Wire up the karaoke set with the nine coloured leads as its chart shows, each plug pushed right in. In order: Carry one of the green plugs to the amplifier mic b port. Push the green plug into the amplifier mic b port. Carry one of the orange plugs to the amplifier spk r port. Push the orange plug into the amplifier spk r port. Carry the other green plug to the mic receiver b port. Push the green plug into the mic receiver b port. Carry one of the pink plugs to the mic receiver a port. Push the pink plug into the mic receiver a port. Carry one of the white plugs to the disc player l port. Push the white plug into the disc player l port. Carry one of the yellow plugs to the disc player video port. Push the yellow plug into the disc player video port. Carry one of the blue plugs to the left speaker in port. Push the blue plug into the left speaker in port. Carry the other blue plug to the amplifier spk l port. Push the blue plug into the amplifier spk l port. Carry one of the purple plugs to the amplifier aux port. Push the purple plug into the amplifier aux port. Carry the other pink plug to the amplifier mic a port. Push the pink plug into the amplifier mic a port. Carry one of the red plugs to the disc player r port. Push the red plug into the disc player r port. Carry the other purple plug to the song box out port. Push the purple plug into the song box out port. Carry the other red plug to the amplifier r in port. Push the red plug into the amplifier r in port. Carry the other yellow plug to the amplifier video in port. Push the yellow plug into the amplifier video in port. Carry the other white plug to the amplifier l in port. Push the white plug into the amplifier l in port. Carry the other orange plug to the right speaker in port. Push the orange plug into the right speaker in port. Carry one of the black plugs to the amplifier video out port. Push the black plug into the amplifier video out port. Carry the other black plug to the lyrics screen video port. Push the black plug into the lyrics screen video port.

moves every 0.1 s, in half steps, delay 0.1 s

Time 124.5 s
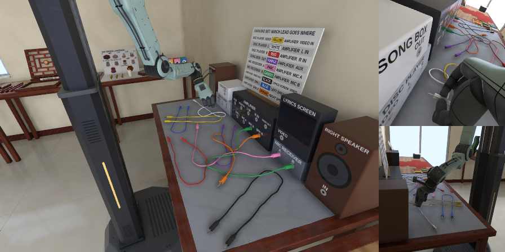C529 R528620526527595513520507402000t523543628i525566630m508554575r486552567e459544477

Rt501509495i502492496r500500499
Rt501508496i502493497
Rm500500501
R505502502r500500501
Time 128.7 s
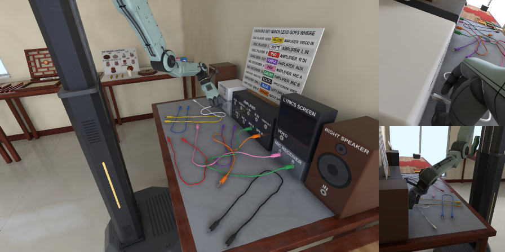C529 R538622529530594513518508402007t522538629i524575631m508552589r487548580e466539484

R482504496502506495500
hold
hold
R500500500
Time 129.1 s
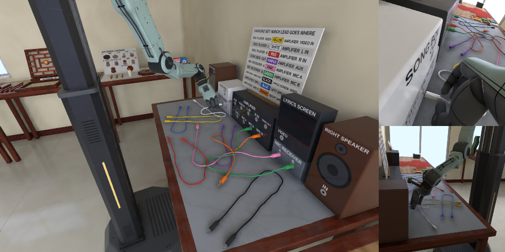C529 R536622529534593513515509401007t522538629i524575631m508552589r487548580e463541482

hold
Rt500502499i500496500
Rt500503499i500495500
Rt500503500i501495500
Rt500503500i501495500
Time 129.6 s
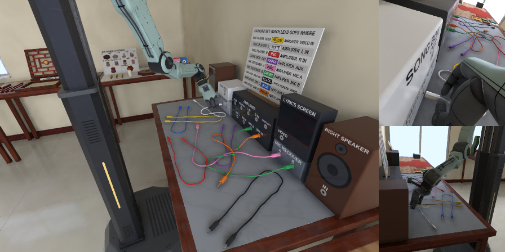C529 R535622529534593513515509401004t522539628i524572631m508552589r487548580e463541483

Rt500503500i501495500
Rt500503500i500495500
Rt500498500i500495500
Rt500502498i500497498
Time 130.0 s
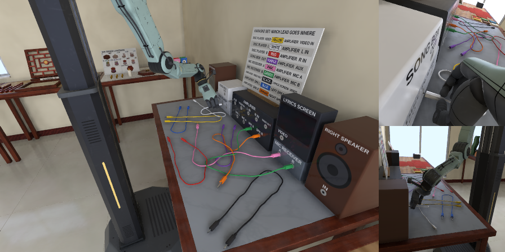C529 R535622529533593513515509401000t522543629i525567631m508552589r487548580e463541483

Rt501507496i501494495m500500497r500500497
Rt501510495i501494495m500500496r500500496
R503500501t501509496i501493496
R507498502t501509497i501492497m500500496r500500496
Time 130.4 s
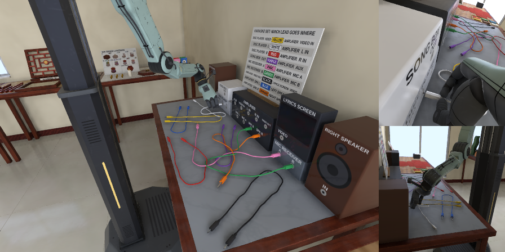C529 R536622529533593513515509401000t522543628i525564629m508552587r487548577e463541483

R510496505t501509496m500500496
R515496507499500498500t502511495i502490495m500500496r500500497
R518496509t503514493i503487493m500500496r500501497
R520494510t503516492i503486491m500500496r500501497
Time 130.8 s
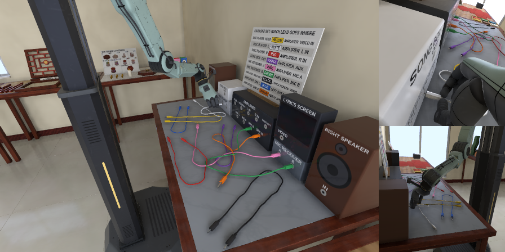C529 R536622529534593512515508401000t521544628i525564630m508553582r487548573e464540484

R520494510t504517491i504484490r500501497
R520494510t504519490i504482489m500501497r500501497
R523494511t505519489
Rm500501498r500501498
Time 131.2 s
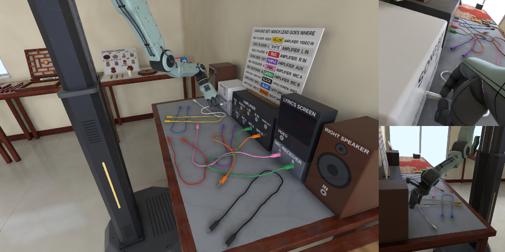C529 R537622529534593512514507401000t520545628i525564630m508553578r486550569e465539485

R518496509r500502499
R508500504
R503502501
hold
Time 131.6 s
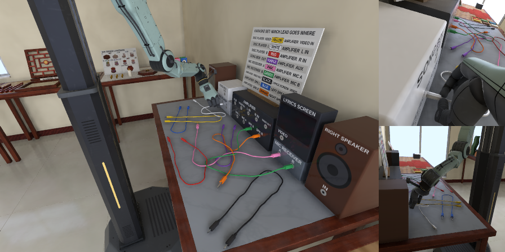C529 R537622529534593512514508401000t521545628i525564630m508554576r486552567e465540484

hold
hold
R500500500
hold
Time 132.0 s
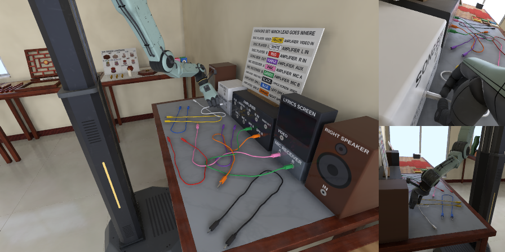C529 R537622529534593512514508401000t521545628i525564630m508554576r486552568e465540484

hold
hold
R500500500
hold
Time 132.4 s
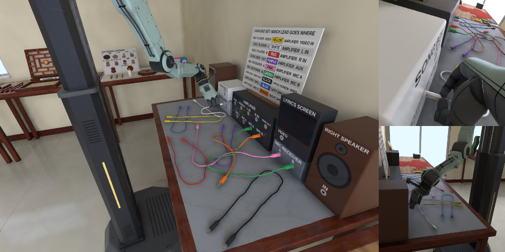C529 R537622529534593512515508401000t521545628i525564630m508554576r486552568e465540484

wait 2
Rt504519489
Rt503512493i502490493m500500502r500498503
Rt502500499i500503499m500499508r500499506
Rt501492502i498512501m500497510r500497509
Rt501491501i498513501m500499510r500499507
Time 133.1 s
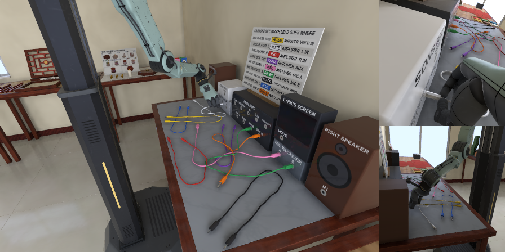C529 R537622529534593513515508401000t521545628i525565629m508553579r487551570e465540484

Rt500491501r500499506
Rt500497499i500503500m500500503r500499504
Rm500501502r500499502
R496496499t500501500i500499500
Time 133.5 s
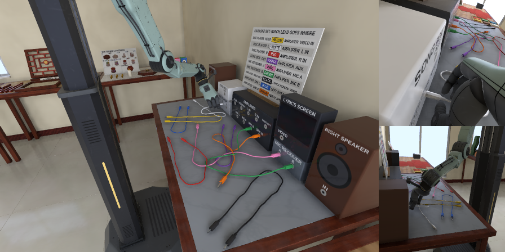C529 R537622529534593513515508401010t522535629i523577630m508552589r487549579e464540484

R482488496
R467480490
R456474488
R456470488
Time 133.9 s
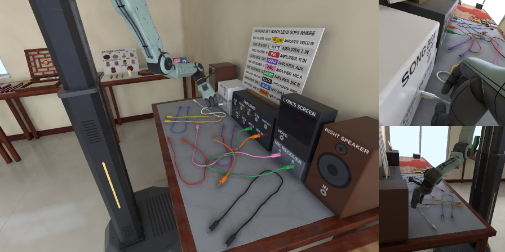C529 R533620528534593513515508401009t522536629i523577630m508553590r487548580e461542481

R472468493
R490472497
R500484500
hold
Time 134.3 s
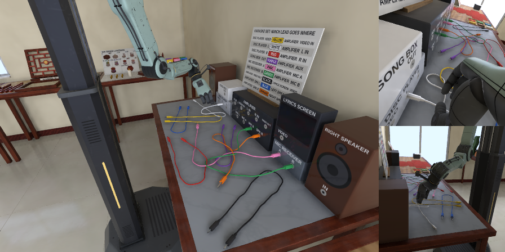C529 R527613526534593513515508401009t522536629i523577630m508553590r487548580e457545475

hold
hold
B499500500
B491500500
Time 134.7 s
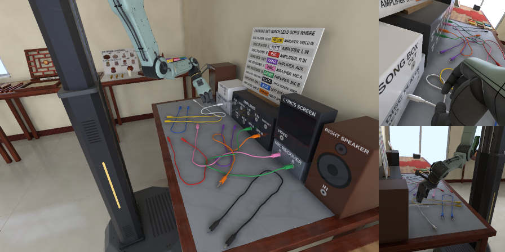C529 R527612527534593513515508401009t522536629i523577630m508553590r487548580e457545476

B478500500
B465500500
B456500500
B453500500
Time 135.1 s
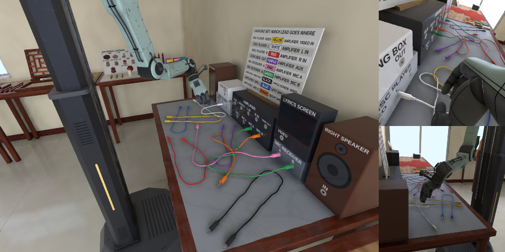C529 R519613524534593512515508401009t522536629i523577630m508553590r487548580e448545472

B457500500
B465500500
B477500500
hold
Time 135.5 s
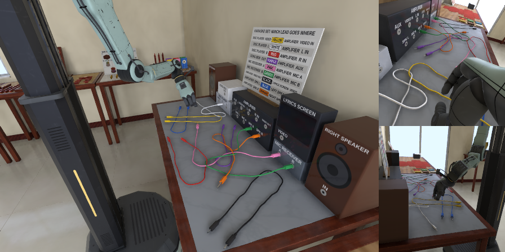C529 R500612516534593513515508401009t522536629i523577630m508553590r487548580e431545465

hold
hold
hold
hold
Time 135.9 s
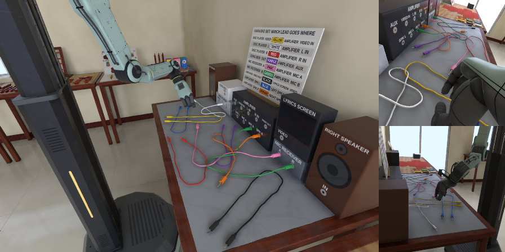C529 R499613516534593513515508401009t522536629i523577630m508553590r487548580e429545465

R497498499500498500500
R497498497500488500500
R494496494500476500500
R490494489500462500500
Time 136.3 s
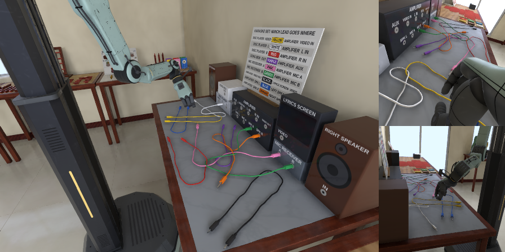C529 R499612515533593514519508402009t522536629i523577630m508553590r487548580e428545463

R486494486500452500500
R486494486500446500500
R487494488498444501500
R490496489499444503500
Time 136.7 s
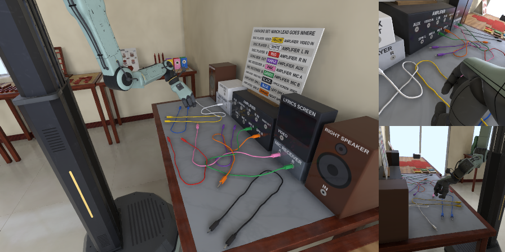C529 R496611513526594524551508414009t522536629i523576630m508553590r487548580e420549449

R490498489501442502500
R492498488501442502500
R492496490501444502500
R490498491501444502500
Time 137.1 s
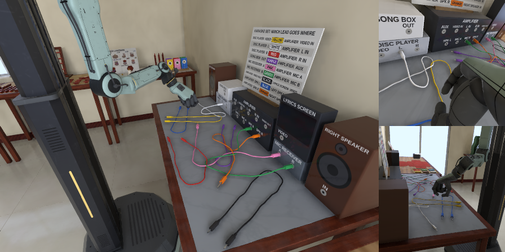C529 R493610511511594531583509445009t522536629i523576630m508553590r487548580e412551435

R491500493501444502500
R493500492500448500500
R493500492500452500500
R491500493500454500500
